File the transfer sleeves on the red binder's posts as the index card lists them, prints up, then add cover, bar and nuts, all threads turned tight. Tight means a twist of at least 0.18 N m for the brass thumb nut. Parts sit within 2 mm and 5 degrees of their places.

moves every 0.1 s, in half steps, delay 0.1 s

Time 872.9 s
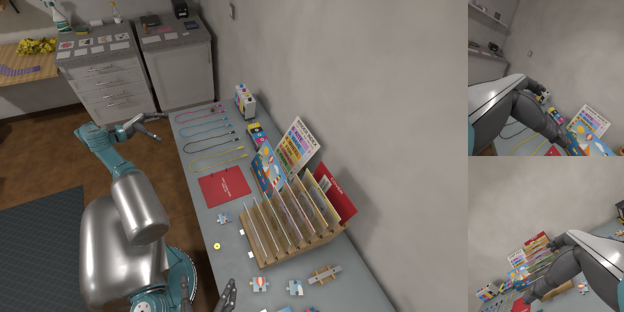C554 R484660270508525596600501491096t515488623i521606624m504606625e461709186 L429665403595531499496508400096t515512623i521394624m504394625e339695418

hold
R500498500 L500498500
R498492499e495492498 L498492499e495492496
R496484498e487484494 L496484498e490484493
R496476498e483476494 L496476498e488474492
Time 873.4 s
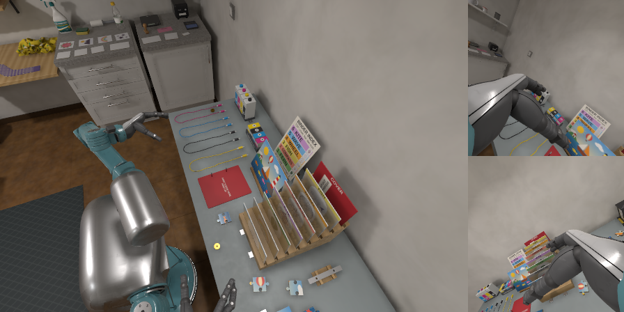C554 R483659270508525596600501491096t515488623i521606624m504606625e460707186 L429663403595531499496508400096t515512623i521394624m504394625e338693417

R496468498e485468493 L498470499e485466493
R500462500501500498500e489462495 L500464500501500498500e484458491
R497454501e504458502 L498456499e483450490
R497450501e526454512 L496450498e482444487
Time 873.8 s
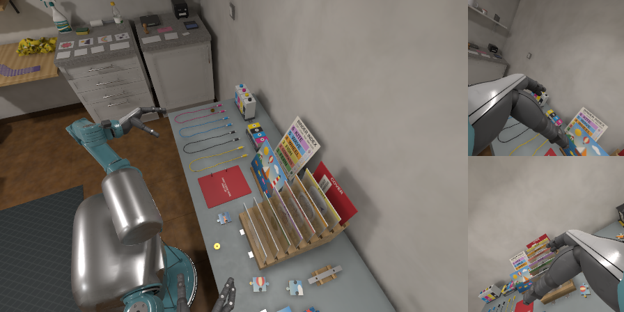C554 R483651270509525596600500491096t515488623i521606624m504606625e459700185 L428655402595530499496508400096t515512623i521394624m504394625e335685415

R500448500e533450515 L498448499e482440485
R502452501e510452507 L500452500e483442488
R498452499e496452500 L500454500e484444491
R498452499e497452501 L500452500e486444492
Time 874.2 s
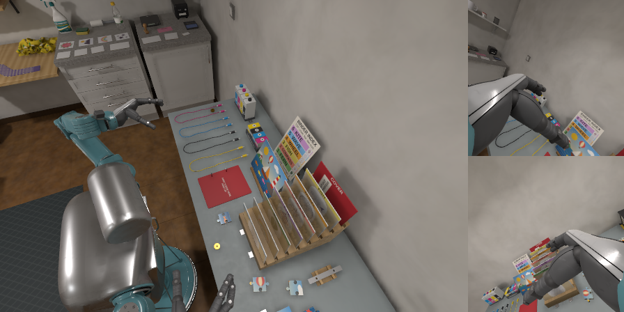C554 R482640270509525596600500491096t515488623i521606624m504606625e462690187 L428645402595530499496508400096t515512623i521394624m504394625e331672413

R500456500e486456496 L500456500e488448492
R502458501e494458499 L500458500e488450492
R500460500e489460495 L500460500e487452494
R500458500e496458500 L500458500e490448493
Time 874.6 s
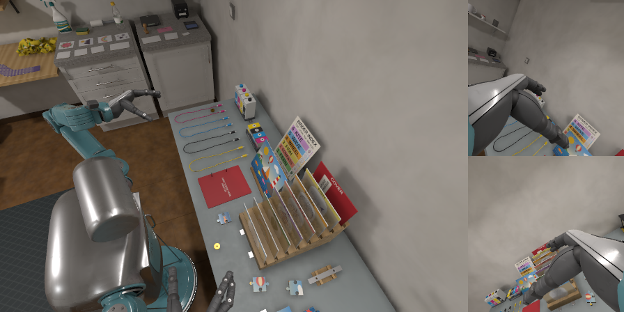C554 R482631270508525597600500491096t515488623i521606624m504606625e461681187 L428636402595530499496508400096t515512623i521394624m504394625e329661411

R500460500e492458499 L500460500e489450495
R500460500e489458495 L500460500e489450495
R500458500e492456499 L500458500e490448493
R500456500e496456500 L500456500e490448493
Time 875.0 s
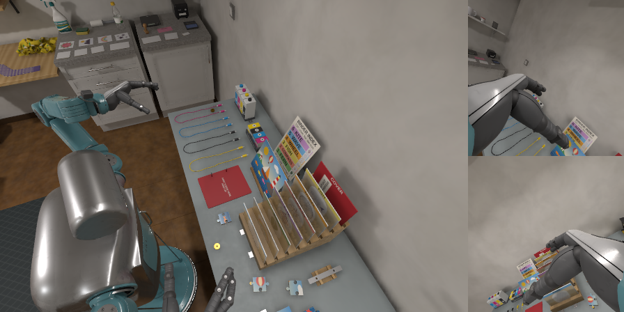C554 R482622270509525596600500491096t515488623i521606624m504606625e459672186 L428627402595530499496508400096t515512623i521394624m504394625e327650410

R502458501e494458499 L500458500e492450494
R502460501e492458499 L502460501e493450497
R500456500e499458502 L500458500e494448495
R500456500e497456501 L500458500e492448494
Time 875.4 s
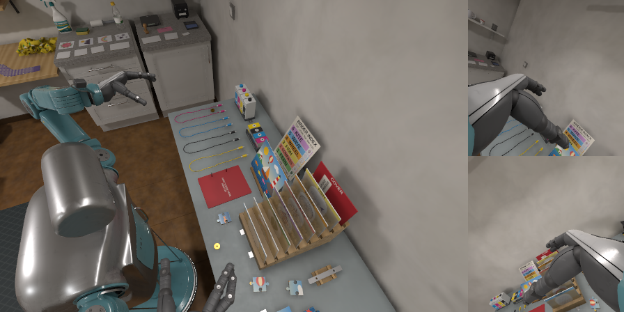C554 R482613270508525596600500491096t515488623i521606624m504606625e459663186 L428618402595530499496508400096t515512623i521394624m504394625e325639409

R500460500e491458496 L500458500e493450497
R500458500e494456499 L502458501e494448495
R502458501e496456500 L500458500e494450495
R502456501e501456503 L502456501e495450496
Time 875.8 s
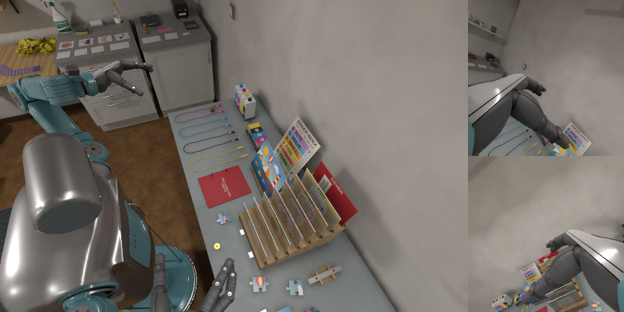C554 R483604270508525596600500491096t515488623i521606624m504606625e458654186 L428609402595530499496508400096t515512623i521394624m504394625e323629408

R502460501e499460502 L502458501e495452496
R500462500e496460500 L500462500e495454498
R500460500e495458498 L500462500e495452498
R500456500e499456502 L500456500e496448498
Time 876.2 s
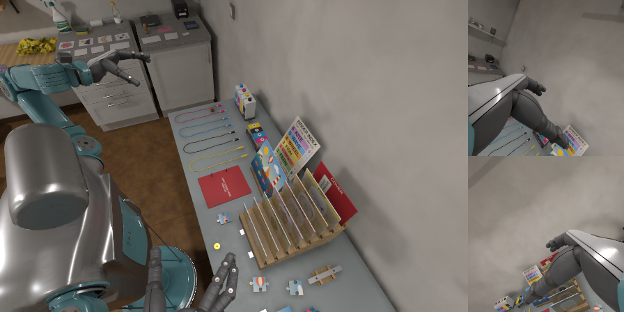C554 R483595270509525596600500491096t515488623i521606624m504606625e457645186 L429600402595530499496508400096t515512623i521394624m504394625e322618407

R502454501e501454503 L502454501e497446497
R502458501e494456499 L502456501499500502500e496450498
R502460501e496458500 L502458501e497452497
R500460500499500502500e501460503 L500460500e496456498
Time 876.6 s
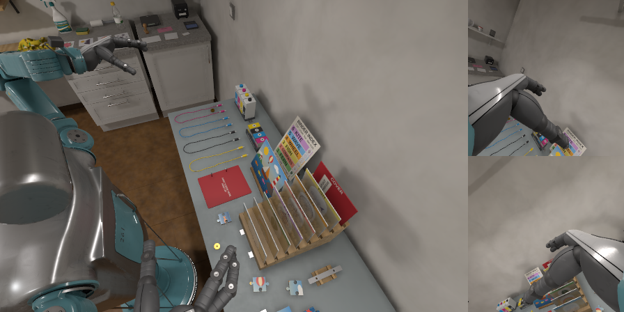C554 R483587270509525596600500491096t515488623i521606624m504606625e457636186 L429591403595531499496508400096t515512623i521394624m504394625e322608406

R500460500e501460503 L500462500e496458498
R502462501e499462502 L502464501e497458501
R502464501e498464499 L502462501e497456501
R500464500e493462497 L500462500e497456501
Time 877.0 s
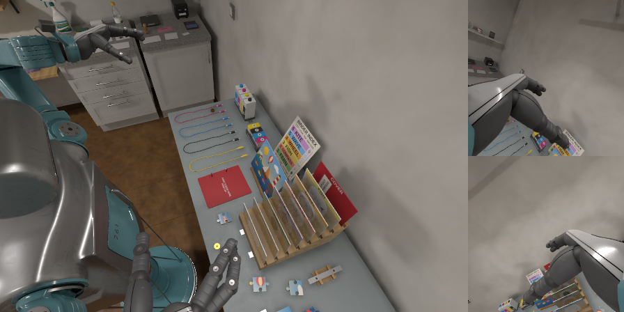C554 R483578270508525596600501491096t515488623i521606624m504606625e457628187 L429583403595531499496508400096t515512623i521394624m504394625e321598406

R500468500e486462492 L500468500e497458503
R500474500e484468491 L500476500e498466504
R502482501e494480495 L502482501e501478503
R502490501e502490501 L502490501e501488503
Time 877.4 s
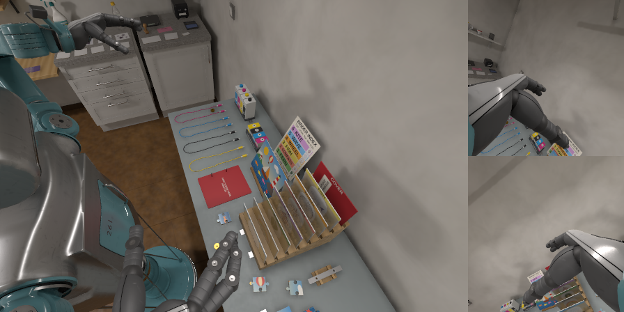C554 R483573270508525596600501491096t515488623i521606624m504606625e454622185 L429578403595531499496508400096t515512623i521394624m504394625e321591407

Re505496504
hold
hold
hold
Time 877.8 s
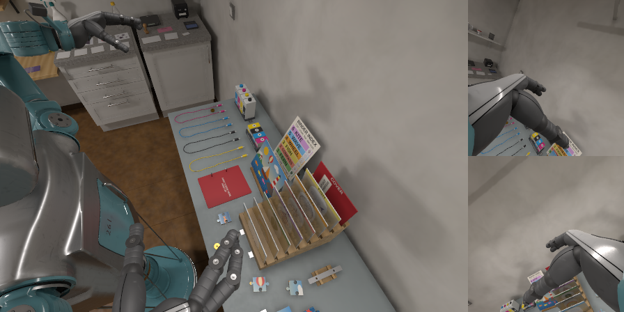C554 R483572270508525596600501491096t515488623i521606624m504606625e455621186 L429577403595531499496508400096t515512623i521394624m504394625e321591407

hold
hold
B502504503
B507511508
B513521515
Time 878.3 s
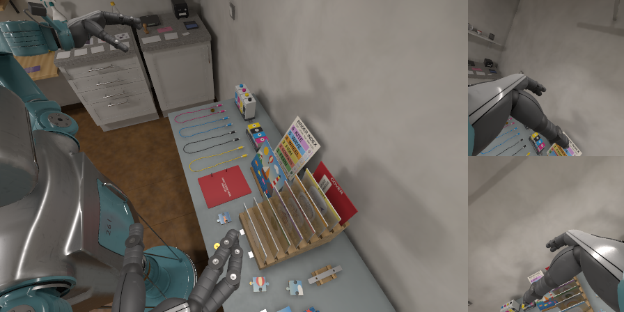C554 R484572271508525596600501492096t515488623i521606624m504606625e456621189 L429577404595531499497508400096t515512623i521394624m504394625e321591408

B518530523
B522538529
B526545533
B529550537
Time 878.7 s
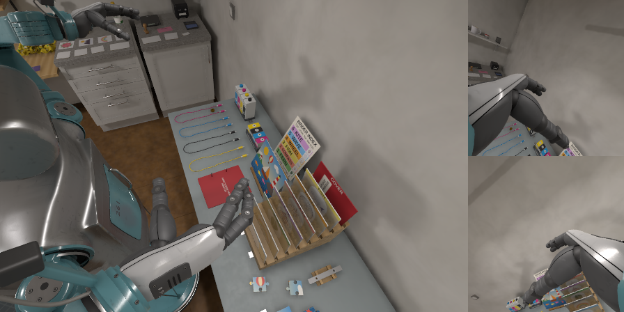C554 R489572296500525597600501499096t515488623i521606624m504606625e468621213 L424577424595531506504508400096t515512623i521394624m504394625e315591421

B531554540
B533556542
B533557542
B532556541
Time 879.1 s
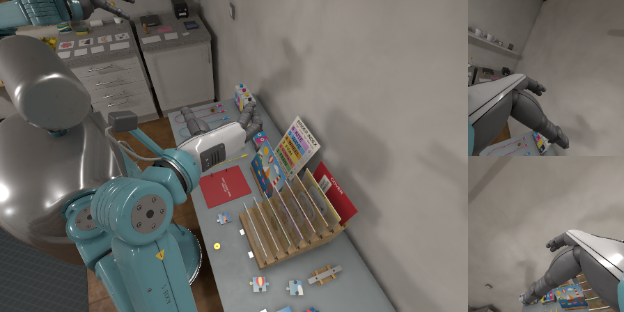C554 R492572337488525596599501512096t515488623i521606624m504606625e483621253 L412577456593531518517508402096t515512623i521394624m504394625e304591440

B530553539
B528549536
B525543532
B521535527
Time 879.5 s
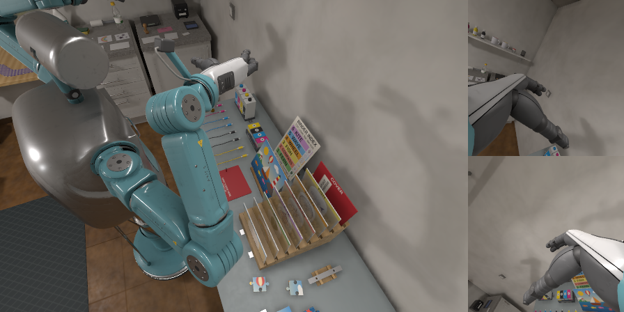C554 R491572376477526594597501523096t515488623i521606624m504606625e491621290 L397577485591531529528508404096t515512623i521394624m504394625e292591455

B516527521
R501500492 B511518514
B505509507
hold
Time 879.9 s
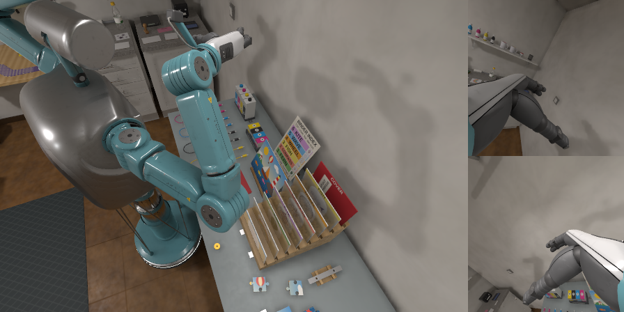C554 R488572395472526592596501529096t515488623i521606624m504606625e493621305 L389577498589531534533508406096t515512623i521394624m504394625e287591461

hold
hold
hold
hold
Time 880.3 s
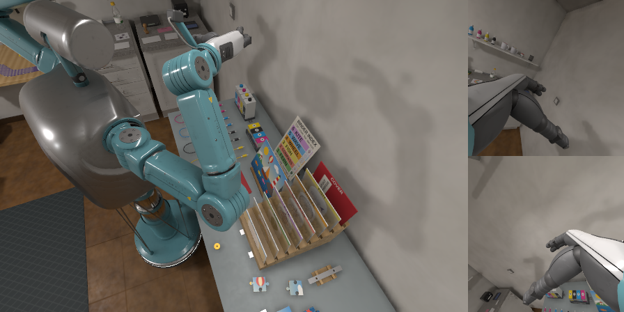C554 R488572393472525593596501529096t515488623i521606624m504606625e493621304 L389577496589531534533508406096t515512623i521394624m504394625e287591460

hold
hold
hold
hold
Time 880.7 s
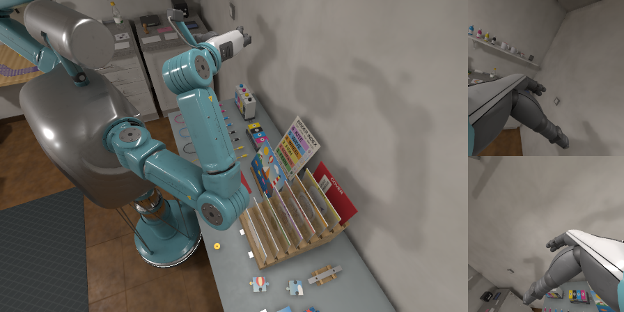C554 R488572394472525593596501529096t515488623i521606624m504606625e493621304 L389577497589531534533508406096t515512623i521394624m504394625e287591460

R502502501 L503502503
R510516492496502498500t500506501i500494501m500494500 L516510518505508502500t500496501i500505501m500505500
R518532484494502495500t500511501i500489501m500488500 L531518534511516505500
R522542481491502491500t500511501i500488501m500488500e400470396 L543526546514520508500i500505501m500505500
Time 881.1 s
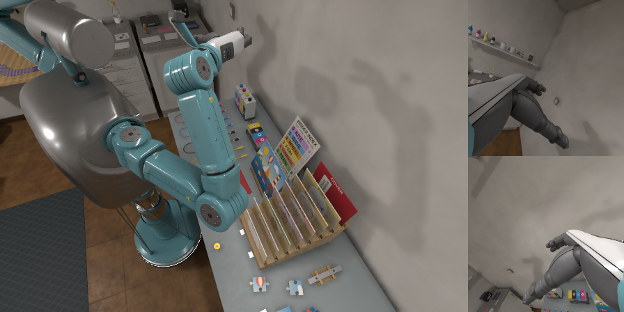C554 R490575393473527592596500528096t515491624i521601625m504603625e487621297 L391579499590531532530511405096t515510624i521398625m504396625e288593465

R522544479489504491500t500512500i500488500m500488500e392462405 L547532547517522510500t500494500i500505500m500505500
R529548474489506491500t500512500i500489500m500488500 L549538546520524509500t500494500i500505500m500505500
R536558470487506490500t500512500i500489500m500488500 L555546543520528509500t500495500i500504500m500505500
R541566468487506490500t500512500i500489500m500488500 L558554537522530510500t500495500i500504500m500505500
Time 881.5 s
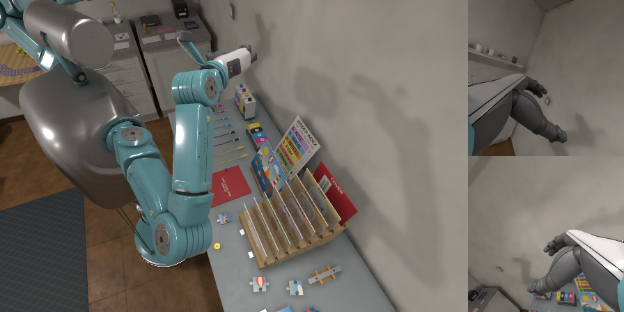C554 R495585388477536591597496526065t515507624i521586626m504587625e468616282 L401586508592534520512524404085t515503624i521404625m504403625e292601479

R539568467485506489500t500511500i500489500m500488500 L557560530524530511500t500494500i500505500m500505500
R536566468485506489500t500510500i500488500m500488500 L553562518523530513500t500494500m500505500e520548542
R538566469485506489500t500509500i500494500m500493500 L551566510521530512500t500494500i500504500m500505500e523538532
R539568467485506489500t500508500i500494500m500495500 L549572503521530512500t500494500i500505500m500505500e520538529
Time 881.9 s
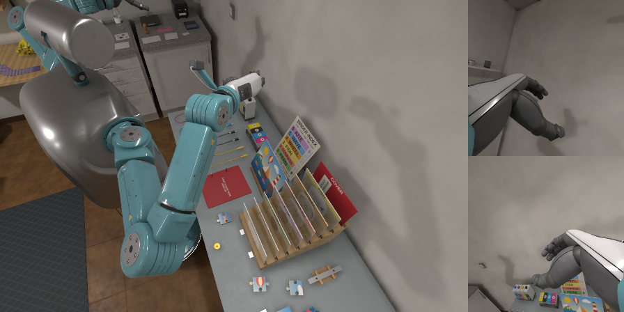C554 R504599381484546587597491522037t515520625i521572626m504572625e458617277 L413599513591540506488540409073t515497624i521409625m504409625e297612488

R539568467483506488500t500503500m500496500 L549576494522530510500t500495500m500505500e522544530
R538566469483506488500i500499500m500499500 L548580487522528510500t500495500i500505500m500505500e525550531
R536566468485506489500t500505499i500495499m500497499 L547582479521528512500t500495500i500505500m500505500e528562530
R536568468485506489500t500502500i500499500m500499500 L545586472521530512500t500495500i500505500m500505500
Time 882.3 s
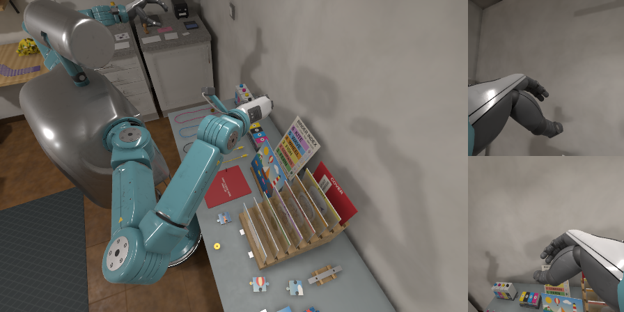C554 R512614374492557582597485520029t515524625i521568626m504568625e452618275 L423615511588547493466552421061t515490624i521415625m504415625e302623495

R535568466485506489500t500504499i500497499m500498499 L542588466521530512500t500496500i500505500m500505500
R535566466485506489500t500499500i500501500m500501500 L540592459521530512500t500496500i500505500m500505500
R534566465487506490500 L538592454521528512500t500496500i500505500m500505500
R534568465486506492500m500501501 L536592450521528512500t500496500i500505500m500505500
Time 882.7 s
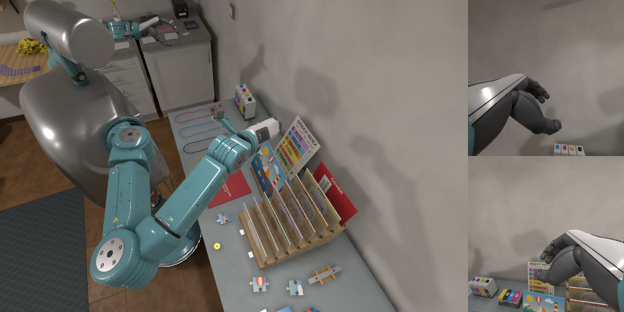C554 R520628367500565576596479518024t515527624i521566625m504567625e448619273 L432635503581556483446559439049t515485624i521421625m504421625e309637499

R533568462486506492500 L535590448521528512500t500496500i500505500m500505500
R531568461487506490500 L534590445519526511500t500496500i500505500m500505500
R529568460487504490500 L534590445519526511500t500496500i500505500m500505500
R527568460487504490500e493514497 L533590447520526509500t500496500i500505500m500505500
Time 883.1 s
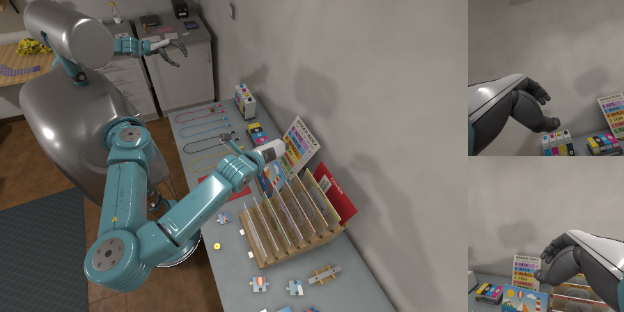C554 R527643359507571570595474516026t515526624i521567625m504568626e445619273 L439654491572565477432562460038t515481624i521428625m504427625e317647501

R528566458489506491500e495514498 L533590447519528511500t500496500i500505500m500505500
R526566457488506492500 L534592445519528511500t500496500i500505500m500505500
R525568454488504492500 L534590445519526511500t500496500i500506500m500505500
R522568455488504492500 L534592445519526511500t500496500i500506500m500505500
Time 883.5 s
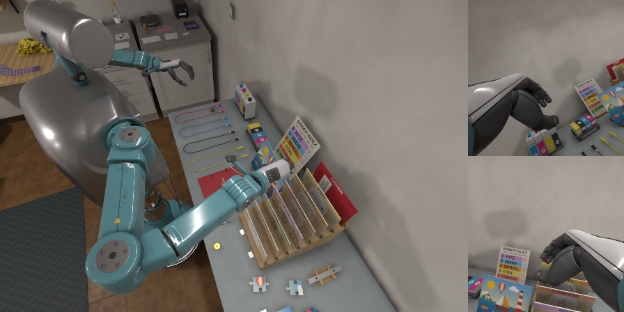C554 R532658349514576563594470516026t515526624i521567625m504568626e445622273 L445674480562573473422560484028t516476624i521434626m504434625e327653503

R521568454491504491500 L534590445519526511500t500496500i500506500m500505500
R518568451490504493500 L534590443519526511500t500496500i500506500m500505500
R517566448492504494500 L534592443519526511500t500495500i500506500m500505500
R516564446492504494500 L534590443521526512500t499495500i500506500m500505500
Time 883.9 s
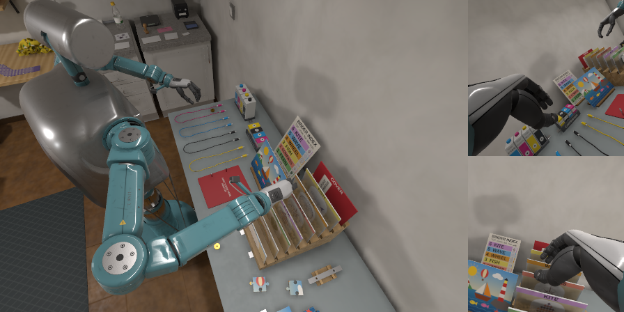C554 R537672339520580557593466516026t515526624i521567625m504568626e444627272 L452693468552581473417555507016t516472624i521441626m504440625e342657504

R511564446492502494500 L532590444521526512500t499495500i500506500m500505500
R509562447494502495500 L532590444519526511500t500495500i500506500m500505500
R505556450495502496500 L534592445519526511500t500495500m500505500
R504548458495502498500 L532584449517524510500t500495500m500505500
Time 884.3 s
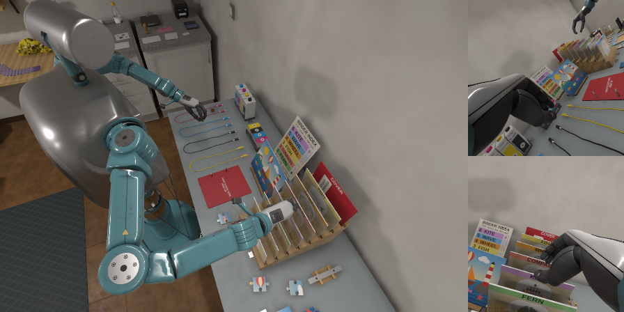C554 R539685328524581553591463515026t515526624i521567625m504568626e439644274 L459713456540589477417546531004t515466624i521448626m504446626e360659503

R502540466 L527570455516522507500t500495500
R500526476496500498500 L518550469511516505500t500495500
R499514487 L509526484t500495500
R500504496 L502508495501502503500t501492497i500506497m500502498
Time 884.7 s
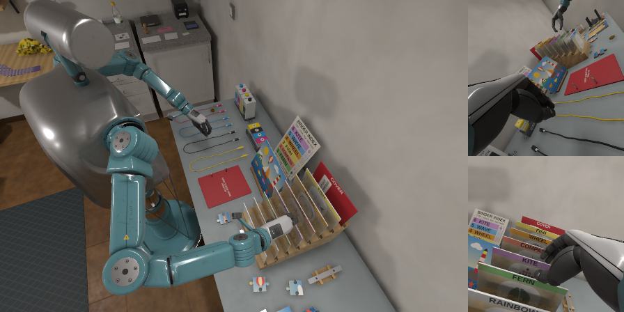C554 R539693322526582551591462516026t515526624i521567625m504568626e437650275 L463726448533592481420538546000t515461625i521449626m504450626e373658500

Lt501486495i499510496m500504498
Lt501490496i499507497m500503498
Lt501497499i499503499m499500500
Lt501498499i500502499m500499500
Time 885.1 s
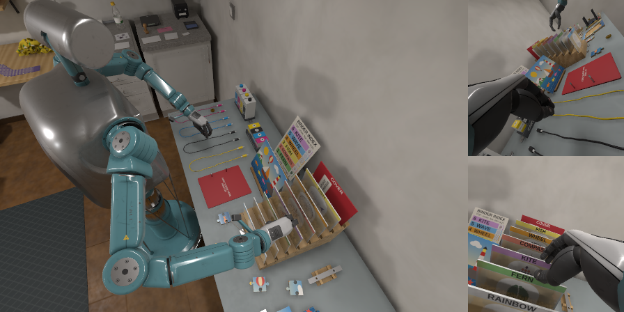C554 R539693321526582551591462516026t515526624i521567625m504568626e437650275 L463727448532593481420537547000t515459624i521449626m504451625e374658500

Lm500500501
R500498500 Lm500501500
R499496497497500501500 Lt500498499m500501500
R499490493495498502500
R500486491493496501500
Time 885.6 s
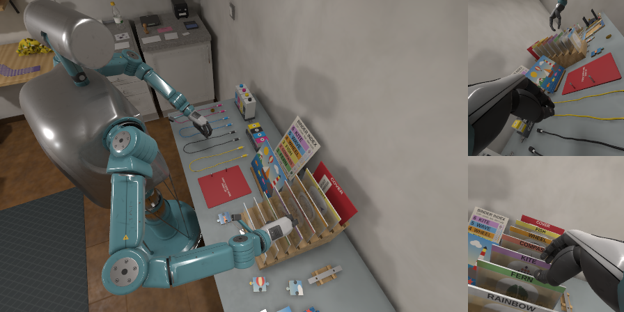C554 R539692321525583549591463517026t515526624i521567625m504568626e438649275 L463727448532593481420537547000t515459624i521449625m504451625e374658500

R498482490490496502500
R498478490485494504500e508470493
R498474490482492505500
R497470492480492506500 Lt501497499
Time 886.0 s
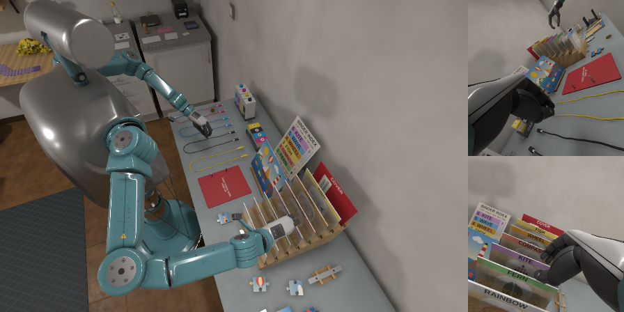C554 R539688318521588542591467524026t515526624i521567625m504568626e439643273 L463727448532593481420537547000t515460624i521449625m504451625e374658500

R496468494477492507500
R497466497474490508500
R500464500472490509500
R500466504472490509500e528440502 Lt501496499i500503499
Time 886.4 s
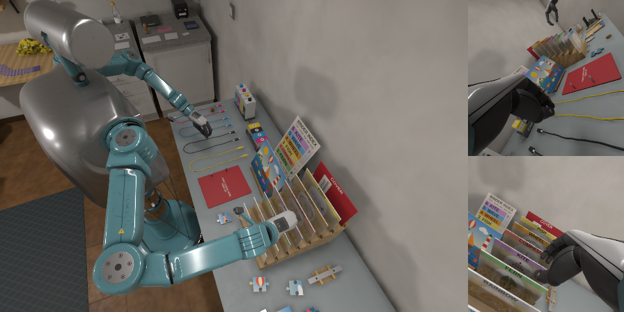C554 R538681317513596526591478536026t515526624i521567625m504568626e443632272 L463727448532593481420537547000t515459624i521449625m504451625e374658500

R500468511469490510500e532438506
R500470515466490511500e535436509
R501472522465492510500e542442514 Li499503499
R503474528465492509500e545448518
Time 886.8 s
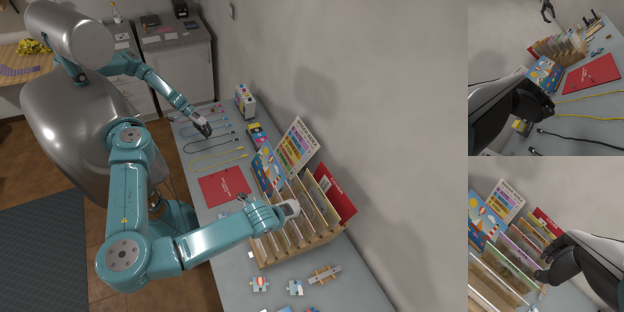C554 R538674319505600503589495545026t515526624i521567625m504568626e450619274 L463727448532593481420537547000t515459624i522449625m504451625e374658500

R503480532465494509500e550450525 Lt500497499
R503484537466494507500e553456528
R503490543465496504500e554464531
R504494546468498503500e557470534
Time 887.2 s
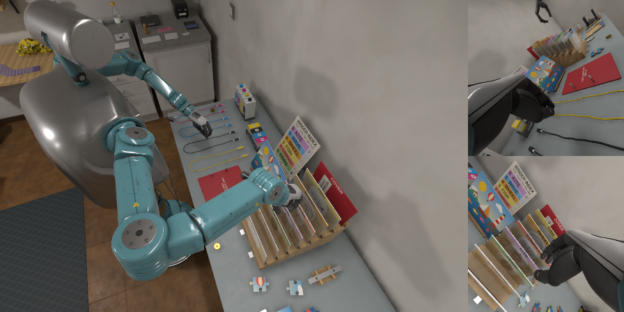C554 R538671325500598478587511548026t515526624i521567625m504568626e461609280 L463727448532593481420537547000t515459624i521449625m504451625e374658500

R502498549471498500500e558482537
R502502549475498497500e554490535 Lt501497499
R499506550478500495500e553498537
R497510549481504494500e549506533 Li500502499
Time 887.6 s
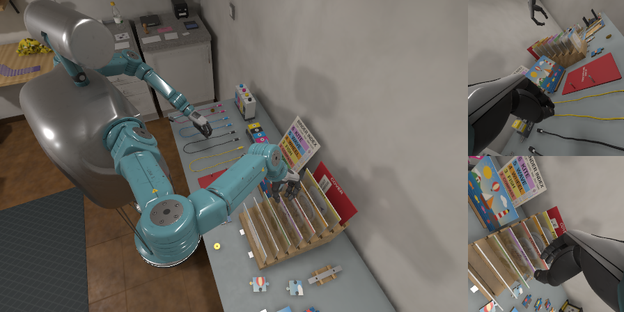C554 R539671335501592460587519546026t515526624i521567625m504568626e473607287 L463727448532593481420537547000t515459624i521449625m504451625e374658500

R496512547485504493500e545514531 L500500500
R496512542489506491500e540518529
R495512540492508488500e535522525
R493514534497510488500e531528523
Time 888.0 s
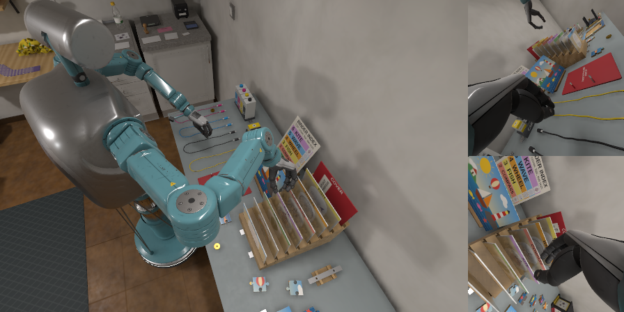C554 R538673344505587452590517540026t515526624i521567625m504568626e482611293 L463727448532593481420537547000t515459624i521449625m504451625e374658500

R494512528499512488500e527532519
R494512524501514487500e520530514
R493512516502514486500e515530511
R493510510504516486500e510530507 Li500503499
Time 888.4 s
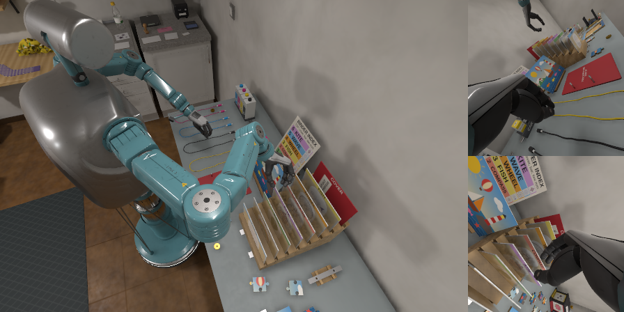C554 R537676349508587451595508531026t515526624i521567625m504568626e486617296 L463727448532593481420537547000t515459624i521449625m504451625e374658500

R495506506506516487500e507532503 Le500498500
R496504500506516487500e505532502
R495504496505516489500e503526497
R496504494505516489500e502522496
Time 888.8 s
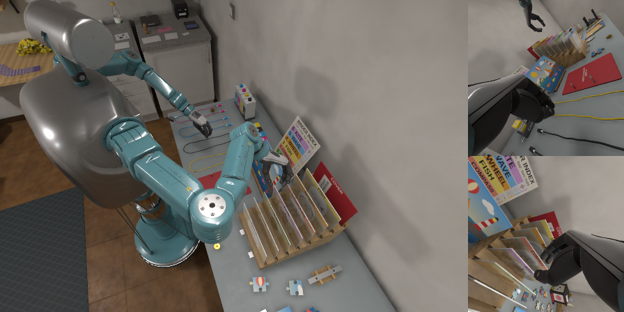C554 R536677349511588454598498519026t515526624i521567625m504568626e487623297 L463727448532593481420537547000t515459624i522449625m504451625e374658500

R497502492505514489500
R497500492504514491500 Li499503499
R499500493503512493500e496500498
R499498493502510495500e499504497
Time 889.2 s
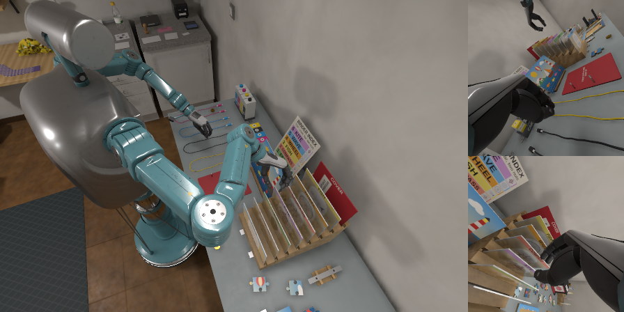C554 R535677348512589455599491509026t515526624i521567625m504568626e487627296 L463727448532593481420537547000t515459624i521449625m504451625e374658500

R499500493502506495500e499514497
R500500496502504496500
R499500497
hold
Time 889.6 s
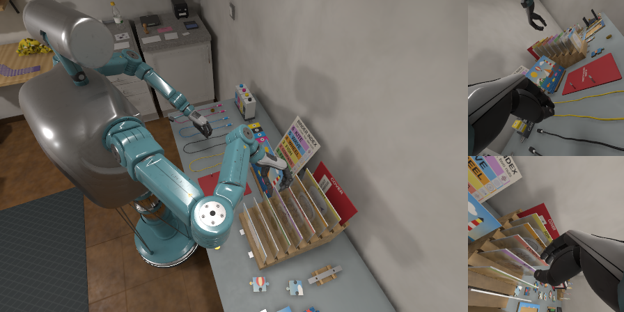C554 R535677347513589456599488506026t515526624i521567625m504568626e486628296 L463727447532593481420537547000t515459624i521449625m504451625e374657499

R500500500
hold
hold
hold
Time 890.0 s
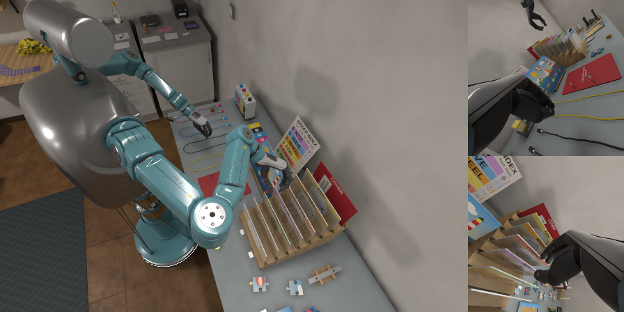C554 R535677347513589456599488506026t515526624i521567625m504568626e486629296 L463727447532593481420537547000t515459624i521449625m504451625e374658499

R499502502501500503500 Li500502499
R499508506505496509500
R499518513510492516500
R498524519517488521500e488540492
R497528525523482526500e481552489
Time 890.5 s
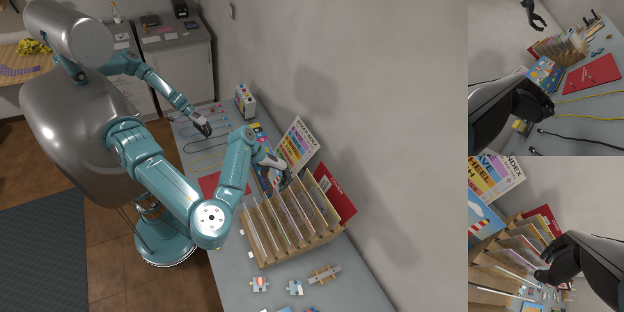C554 R535679349507592461600496509026t515526624i521567625m504568626e485635295 L463727448532593481420537547000t515459624i521449625m504451625e374658499

R497530525531478529500e472570489
R500528524539476526500e461584489
R504522515546474521500e450588489
R510516502551476514500
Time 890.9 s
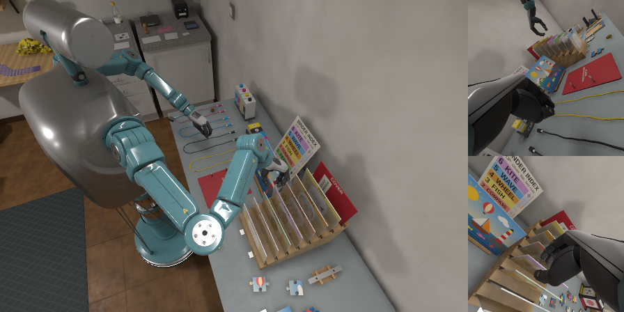C554 R534686355493599484596511526026t515526624i521567625m504568626e477650293 L463727448532593481420537547000t515459624i521449625m504451625e374658499

R516510485555480505500
R520506465555488494500
R522504442552496486500 Li500503499
R520506421547504479500
